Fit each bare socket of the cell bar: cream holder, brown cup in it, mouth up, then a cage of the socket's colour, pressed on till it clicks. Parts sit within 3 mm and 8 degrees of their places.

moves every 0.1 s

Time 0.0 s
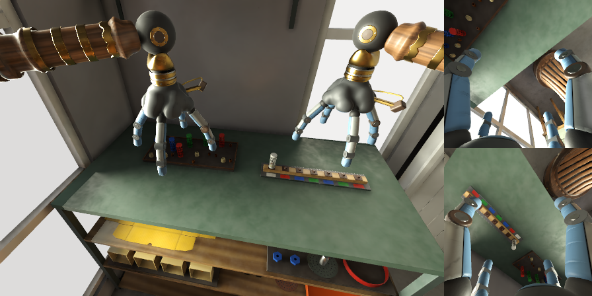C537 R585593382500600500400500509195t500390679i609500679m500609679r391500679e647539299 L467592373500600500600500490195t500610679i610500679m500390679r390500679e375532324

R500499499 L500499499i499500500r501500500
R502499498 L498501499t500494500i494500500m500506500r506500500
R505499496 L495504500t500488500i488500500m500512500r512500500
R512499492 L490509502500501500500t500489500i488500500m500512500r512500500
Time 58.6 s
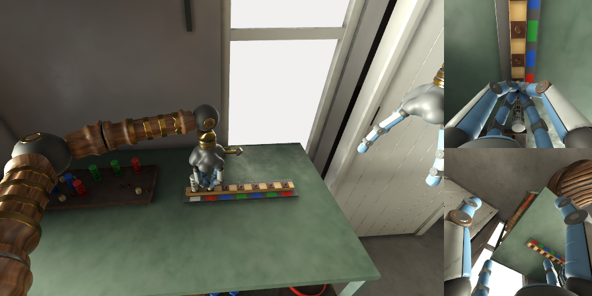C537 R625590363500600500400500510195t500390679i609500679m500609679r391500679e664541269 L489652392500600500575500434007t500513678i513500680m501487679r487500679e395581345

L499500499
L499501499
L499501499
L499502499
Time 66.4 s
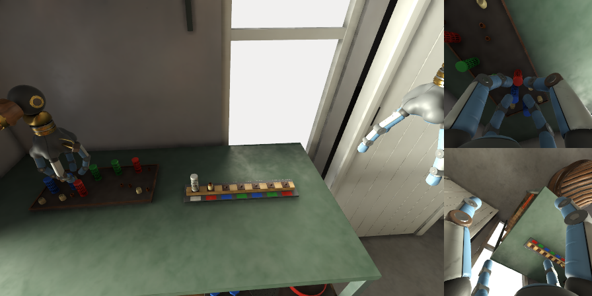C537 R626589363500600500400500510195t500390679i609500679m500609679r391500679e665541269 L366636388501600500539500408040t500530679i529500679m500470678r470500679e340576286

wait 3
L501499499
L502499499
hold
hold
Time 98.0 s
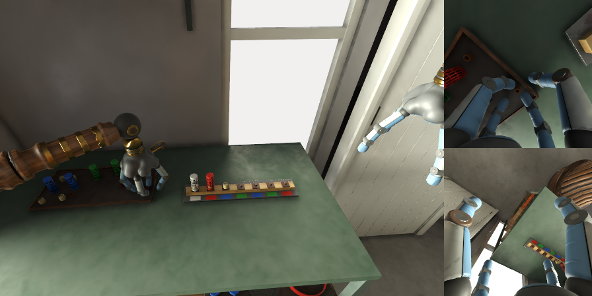C537 R626589363500600500400500510195t500390679i609500679m500609679r391500679e665541269 L428659392500600500600500510070t500544678i522500679m500455679r478500679e357588314

L500500499
hold
hold
Li496500500r504500500
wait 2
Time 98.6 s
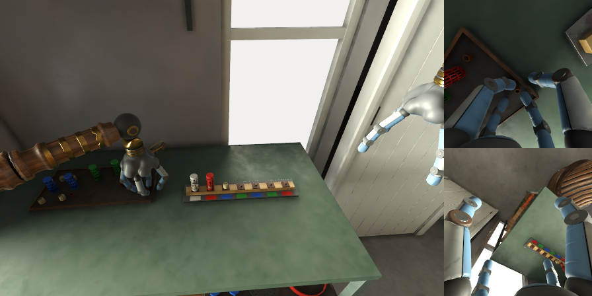C537 R626589363500600500400500510195t500390679i609500679m500609679r391500679e665541269 L428659392500600501600500510070t500544678i519500679m500455679r481500679e357588314

Li496500500r504500500
Li496500500r504500500
hold
Li496500500r504500500
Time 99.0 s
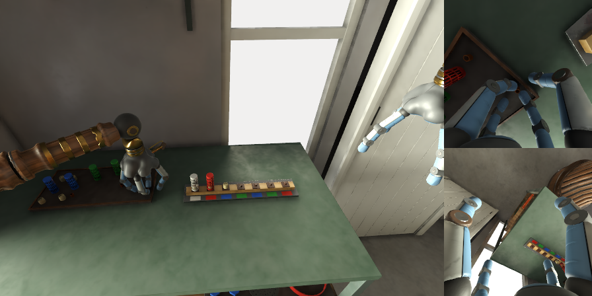C537 R626589363500600500400500510195t500390679i609500679m500609679r391500679e665541269 L428659392500600501600500510070t500544678i515500679m500455679r485500679e357588314

Li496500500r504500500
hold
Li496500500r504500500
Li496500499
Li495500498r505499498
Li492500496r508499496
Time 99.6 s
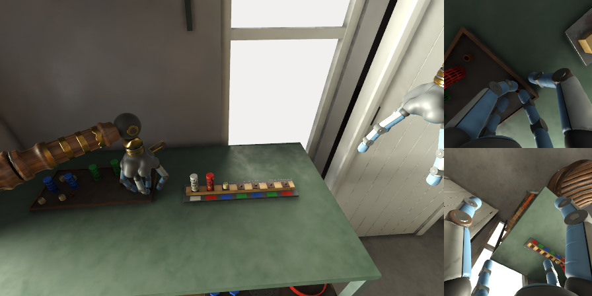C537 R626589363500600500400500510195t500390679i609500679m500609679r391500679e665541269 L428659392500600501600500510070t500544678i514500681m500455679r486500681e357588314

L499498499
L499496499
L500495499
L500495499
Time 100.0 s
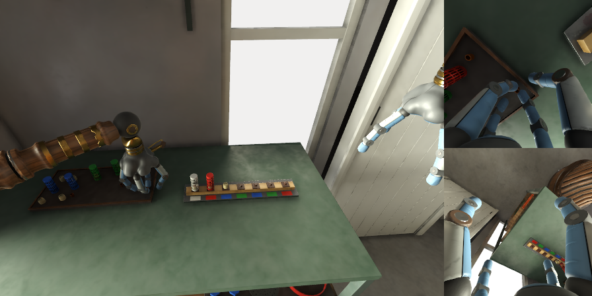C537 R626589363500600500400500510195t500390679i609500679m500609679r391500679e665541269 L428658392500600501600500510070t500544678i514500681m500455679r487499680e357588314

L500496499
hold
hold
hold
Lt500496502i492500496m500503501r508501496
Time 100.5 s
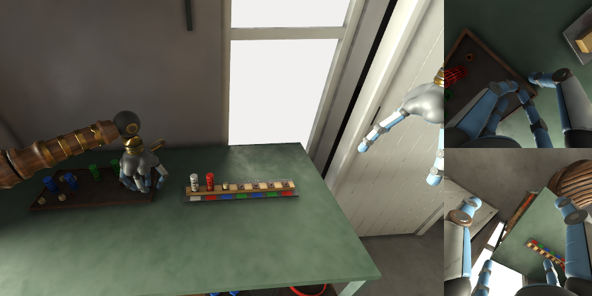C537 R626589363500600500400500510195t500390679i609500679m500609679r391500679e665541269 L428657392500600501600500510070t500544678i514500681m500455679r487499680e357587314

hold
Lt500496502m500504501r508502496
Lt500496502m500504501
Lt500496502r508500496
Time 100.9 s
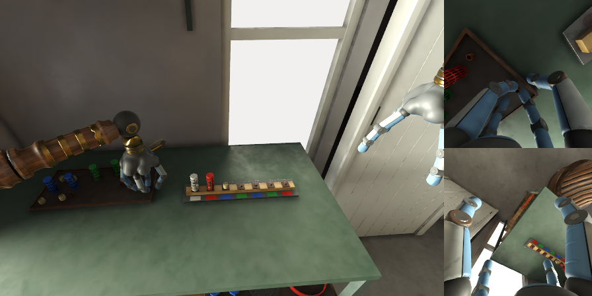C537 R626589363500600500400500510195t500390679i609500679m500609679r391500679e665541269 L428657392500600501600500510060t500539682i513500680m500459681r487502680e357587314

Lt500495501m500504501r508498496
hold
hold
hold
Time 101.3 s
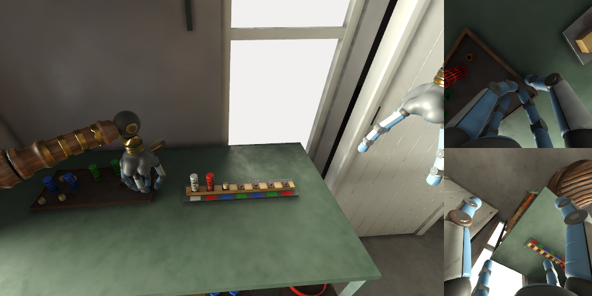C537 R626589363500600500400500510195t500390679i609500679m500609679r391500679e665541269 L428657392500600501600500510053t500535682i513499680m500462681r487501680e357587314

Lt500492499m500506499r507499496
Li492501496m500504501r508499496
Lt500492499i492502496r508498496
Lt500491498m500504501
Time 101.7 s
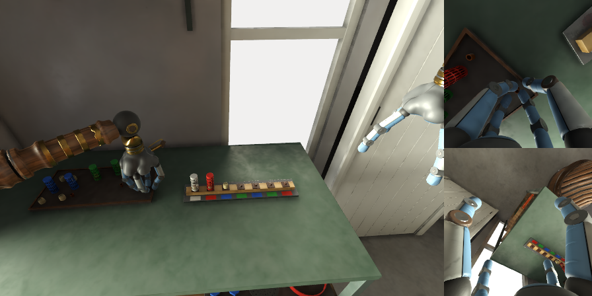C537 R626589363500600500400500510195t500390679i609500679m500609679r391500679e665541269 L428657392500600501600500510041t500526681i513500680m500466682r487500680e357587314

Lt500493498i492502496
Lm500505499
Li492500496m500506499r508500496
hold
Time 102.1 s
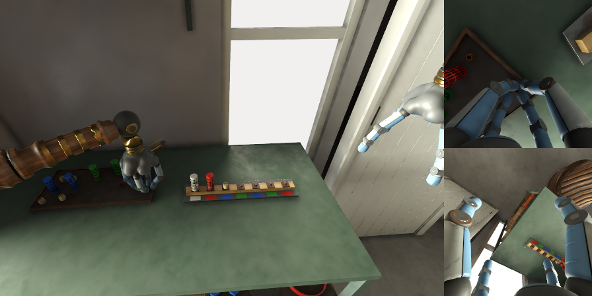C537 R626589363500600500400500510195t500390679i609500679m500609679r391500679e665541269 L428657392500600501600500510029t500520679i513502680m500472682r487498680e357587314

hold
Li492495496m500507498r508504496
Li492494496m500507498r508506496
hold
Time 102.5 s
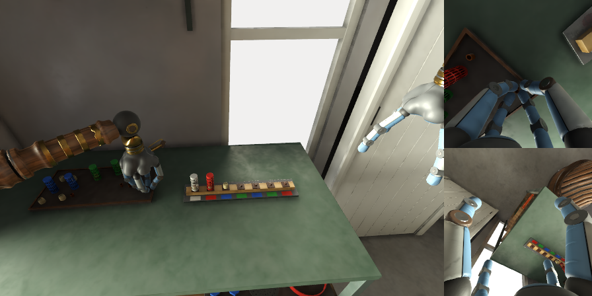C537 R626589363500600500400500510195t500390679i609500679m500609679r391500679e665541269 L428657392500600501600500510022t500520679i513498680m500479680r487502680e357587314

Li492496496r508504496
Li492498496r508499496
Li493498496r508494496
hold
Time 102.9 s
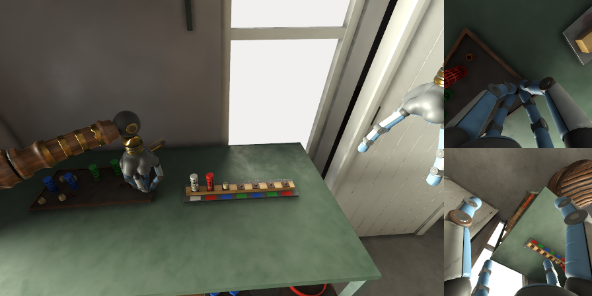C537 R626589363500600500400500510195t500390679i609500679m500609679r391500679e665541269 L428657392500600501600500510021t500520679i512493680m500479680r488503680e357587314

hold
Lm500502499r505496497
Li493499496m500502498r507495496
Li493498496r508494496
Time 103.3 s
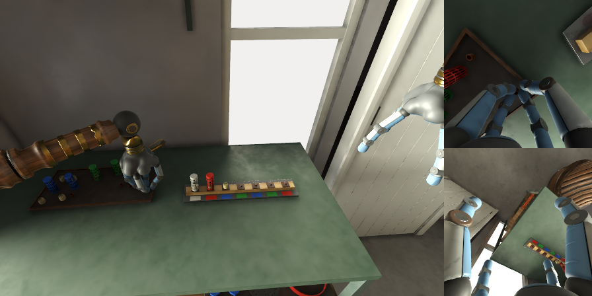C537 R626589363500600500400500510195t500390679i609500679m500609679r391500679e665541269 L428657392500600501600500510022t500520679i512491679m500478680r488501680e357587314

Lm499503498
L499499499i493498496m499505498
L497500499i492498496m499507497
L495500499
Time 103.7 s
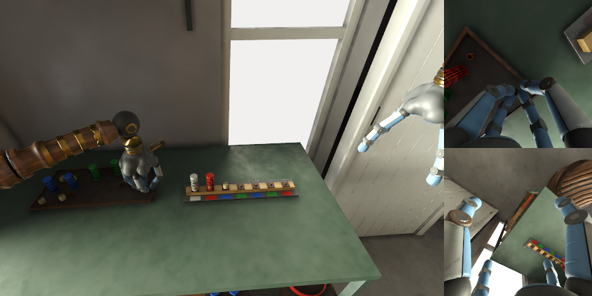C537 R626589363500600500400500510195t500390679i609500679m500609679r391500679e665541269 L427658392500600501600500510023t500520679i512488679m500478680r489500680e357587314

L494500499e499498499
L494500499
L496502499
L498503499
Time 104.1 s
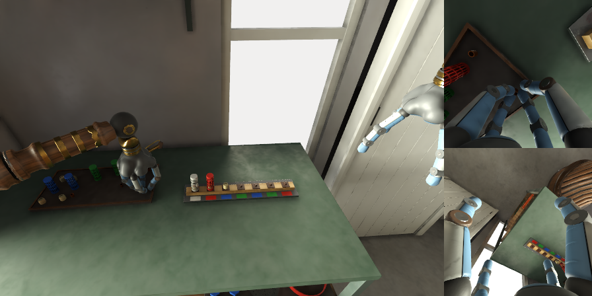C537 R626590363500600500400500510195t500390679i609500679m500609679r391500679e665542269 L425658392500600500600500510023t500520679i511488679m499478680r489500680e356587313

L500503499
L500503499
hold
hold
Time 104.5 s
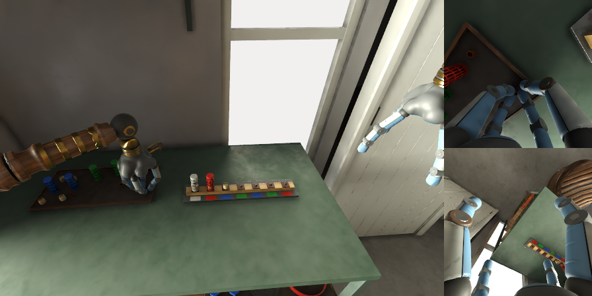C537 R626590363500600500400500510195t500390679i609500679m500609679r391500679e665542269 L425660392500600501600500510022t500520679i511488679m499478680r489500680e356588313

hold
Lt500495500i498512500m501502499r502500499
hold
Lt500494500
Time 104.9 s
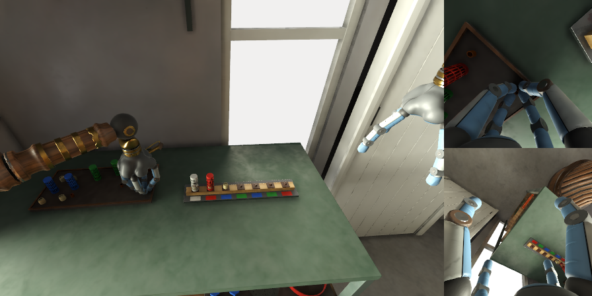C537 R626590363500600500400500510195t500390679i609500679m500609679r391500679e665542269 L425660392500600501600500510017t500516679i513496680m500479679r487502680e356588313

Lt500494500
Lt500494500
Lt500494499
Lt500496499i495502498r504499498
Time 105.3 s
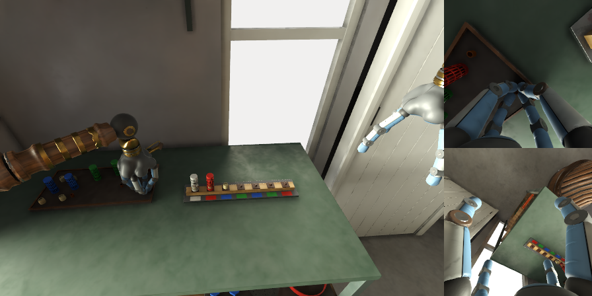C537 R626590363500600500400500510195t500390679i609500679m500609679r391500679e665542269 L425660392500600501600500510012t500511680i513498681m501479679r487500681e356588313

Lt500496497i491502496m499505498r508500496
hold
hold
hold
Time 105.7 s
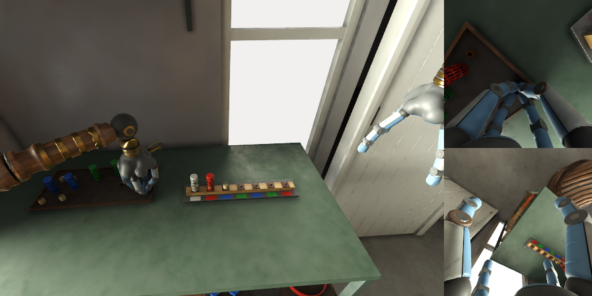C537 R626590363500600500400500510195t500390679i609500679m500609679r391500679e665542269 L425660392500600501600500510011t500511679i512499681m500480679r487500681e356588313

hold
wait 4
L500496499
L501490499
L506482499500501500500
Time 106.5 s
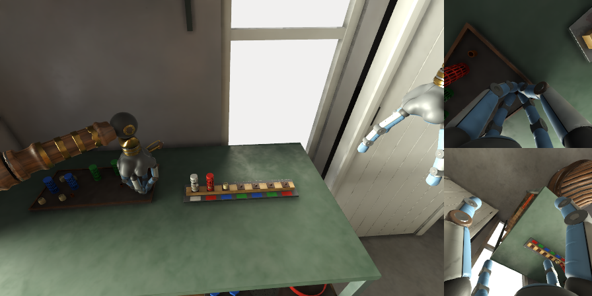C537 R626590363500600500400500510195t500390679i609500679m500609679r391500679e665542269 L425658392500600501600500510011t500511679i512499681m501480679r487500681e356587313

L513476499500503500500e506487510
L525474499500507500500e512484517
L537473500500511500500e518484523
L545475500500513500500e524488527
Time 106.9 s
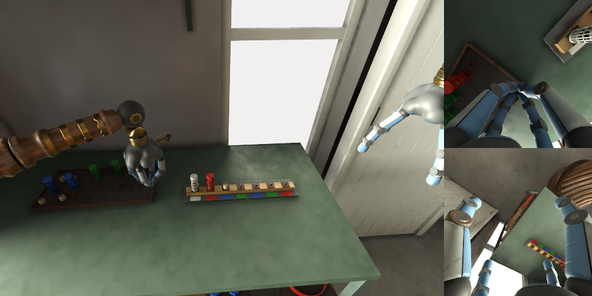C537 R626589363500600500400500510195t500390679i609500679m500609679r391500679e665541269 L436647392500600501600500499011t500511679i512499681m501480679r487500681e361580319

L548478499500513500500e527490528
L549480500500513500500e532489530
L550481499500513500500e532490528
L550481499500514499500e534491527
